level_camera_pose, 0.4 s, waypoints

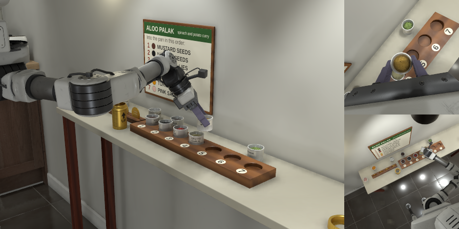R 103 420 1250, 58 82 -1, -2 0 -100, 50. Camera 536, 0 31 95, 100 0 0
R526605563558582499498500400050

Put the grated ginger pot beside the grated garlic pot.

R531613554558582495490500400040
